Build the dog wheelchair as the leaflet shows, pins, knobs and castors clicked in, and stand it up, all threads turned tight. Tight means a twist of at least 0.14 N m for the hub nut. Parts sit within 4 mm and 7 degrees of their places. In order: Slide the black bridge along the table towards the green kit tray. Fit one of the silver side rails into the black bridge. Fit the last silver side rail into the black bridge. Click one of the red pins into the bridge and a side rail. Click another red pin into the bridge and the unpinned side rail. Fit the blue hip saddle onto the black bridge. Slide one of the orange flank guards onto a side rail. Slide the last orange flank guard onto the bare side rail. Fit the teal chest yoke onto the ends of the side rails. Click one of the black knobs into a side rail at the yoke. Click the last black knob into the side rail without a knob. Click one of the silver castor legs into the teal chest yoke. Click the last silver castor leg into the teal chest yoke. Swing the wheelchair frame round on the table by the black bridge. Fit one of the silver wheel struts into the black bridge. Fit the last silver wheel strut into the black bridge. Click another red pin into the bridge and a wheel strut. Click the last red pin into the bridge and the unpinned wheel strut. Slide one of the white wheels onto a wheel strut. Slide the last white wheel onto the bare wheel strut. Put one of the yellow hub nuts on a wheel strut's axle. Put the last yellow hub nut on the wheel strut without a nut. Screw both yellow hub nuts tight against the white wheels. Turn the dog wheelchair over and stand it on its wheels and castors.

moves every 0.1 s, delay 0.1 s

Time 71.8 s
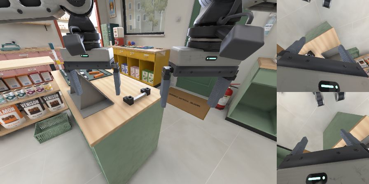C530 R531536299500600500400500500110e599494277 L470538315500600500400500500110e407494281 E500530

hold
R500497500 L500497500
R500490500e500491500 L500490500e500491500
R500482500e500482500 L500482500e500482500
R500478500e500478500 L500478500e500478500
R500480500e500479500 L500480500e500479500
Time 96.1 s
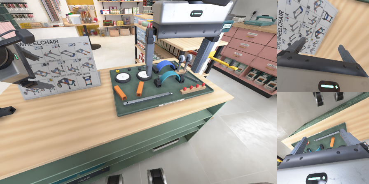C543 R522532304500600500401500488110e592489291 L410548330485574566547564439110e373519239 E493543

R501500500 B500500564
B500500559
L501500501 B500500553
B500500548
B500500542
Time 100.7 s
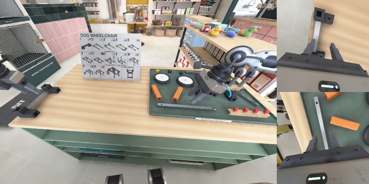C543 R562582328466594503509500600038e624523269 L369581337501597526600500496050e375525250 E493543

L487500486500499499500
L494500494
hold
hold
L500500500
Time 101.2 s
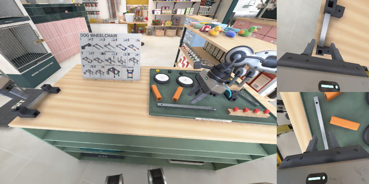C543 R562582328466594503509500600038e624523269 L361581329501597526600499498050e373526243 E493543

L500502500
L500509500500500501500
L500518500e500501502
L500528499e500503503
L500534500500500500500e501504505
L500531500e501505503
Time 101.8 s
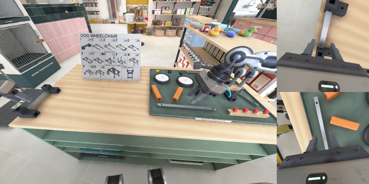C543 R562583328466594503509500600038e624523269 L361589329500597526600500498050e373527244 E493543

L500522500e500506503
L500514500
L500509500
hold
hold
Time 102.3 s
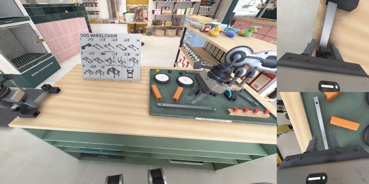C543 R562582328466594503509500600038e624523269 L361599329500597526600500498050e373530245 E493543

L500500500
hold
L500500500500500500460
L500500500500500500460
L500500500500500500460
L500500500500500500477
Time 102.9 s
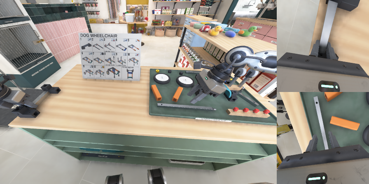C543 R562582328466594503509500600038e624523269 L361600329500597526600500498023e373530245 E493543

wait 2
L501500500
L507500500
L514500501
L522500501
L529500501500501500500
L532500501
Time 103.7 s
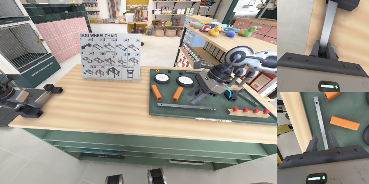C543 R562582328466594503509500600038e624523269 L367600329500597526600500498023e373529245 E493543

L533500501500501500500
L533500502
L532500502500501500500
L532500501
L532500501500501500500e503496509
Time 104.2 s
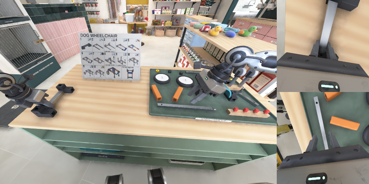C543 R562582328466594503509500600038e624523269 L383600330500597526600500497023e374529246 E493543

L533500501e504495512
L533500502500501500500
L532500501
L532500501500501500500
L532500501
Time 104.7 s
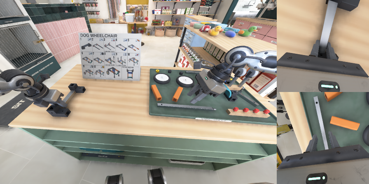C543 R562582328466594503509500600038e624523269 L400600330501597526600500496023e375528251 E493543

L531500502500501500500
L526500501
L518500501
L509500500
hold
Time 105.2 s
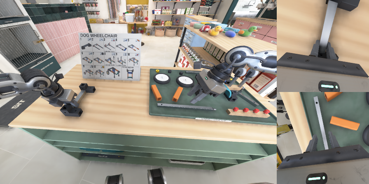C543 R562582328466594503509500600038e624523269 L416600331501597526600500494023e378527258 E493543

L500500500
hold
R500501500
R500508500
R501516499
R501525499
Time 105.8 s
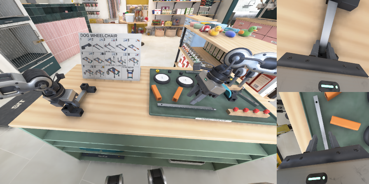C543 R562585328466594503509500600038e624523269 L417600331501597526600500494023e378527258 E493543

R501530499
R500529500
R500524500
R500514499
hold
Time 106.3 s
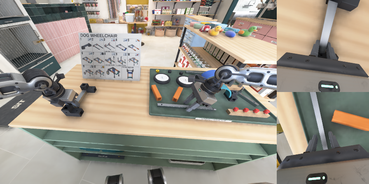C543 R562598328466594503509500600038e624526271 L417600331501597526600500494023e378527258 E493543

R500500500
hold
R500500501500500500462
hold
hold
hold
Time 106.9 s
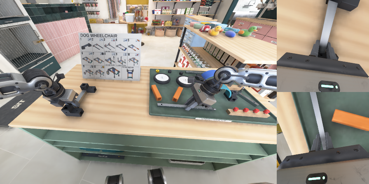C543 R562599328466594503509500600015e623526271 L417600331501597526600500494023e378527258 E493543

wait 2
R500498500
R500489500
R498480499
R487478498
R473481497
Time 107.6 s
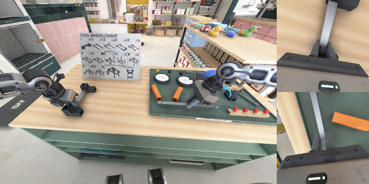C543 R562593327466594504510500600015e624526270 L417600331501597526600500494023e378527258 E493543

R457489495
R446496494
R440500493500499500500
R439500492e468487540
R440500492500499501500e462485539
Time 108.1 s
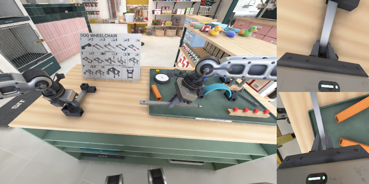C543 R536589324467594503509500600015e615521284 L417600331501597526600500494023e378527258 E493543

R440500493
R440500494
R440500493500499501500
R439500493
R440500493e444494523
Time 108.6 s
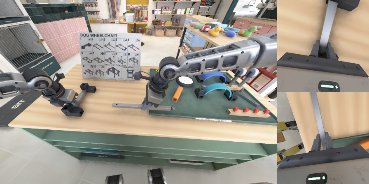C543 R503590320466594502507500600015e592515304 L417600331501597526600500494023e378527258 E493543

R440500493500499500500e443496519 Le502496501
R443501494e445501514
R455509495
R468516498501500501500
R480519501
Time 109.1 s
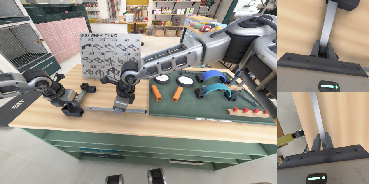C543 R475593317467594502506501600015e563516313 L417600331501597526600500494023e378527259 E493543

R489519501
R495512500
hold
hold
hold
R496499500
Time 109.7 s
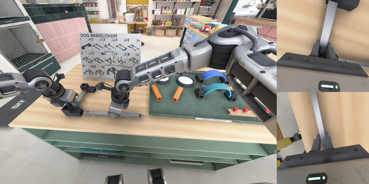C543 R470599317466594502506500600015e556520314 L417600331501597526600500494023e378527259 E493543

R491499500499499500500
R489500500
R490500501
R491500500
R493499500
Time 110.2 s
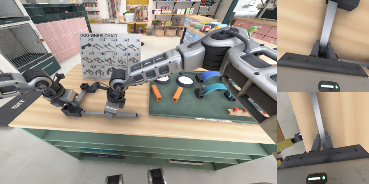C543 R466599317466594501505501600015e552521314 L417600331501597526600500494023e378527259 E493543

R496499500
hold
hold
R497500501
R493500501
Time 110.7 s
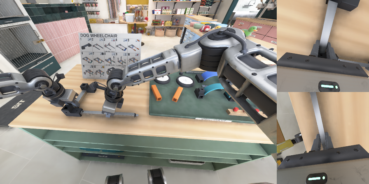C543 R464599317466594501505501600015e551522314 L417600331501597526600500494023e378527259 E493543

R491500500
R490500500
R490500501
R490500501
R491499500
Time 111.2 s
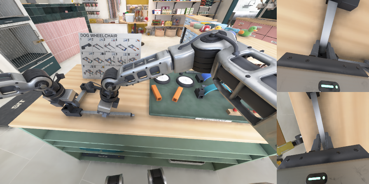C543 R459599317466594501505501600015e546523314 L417600331501597526600500494023e378527259 E493543

R492499500
hold
hold
hold
R498500500500500500517 L502500500499500500521
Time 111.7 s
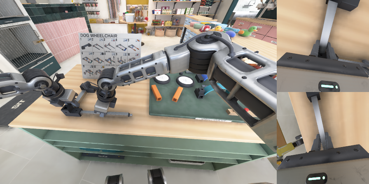C543 R457599317466594501506501600015e544523313 L416600331501597526600500494023e378527258 E493543

hold
L500500500500500500500
hold
hold
hold
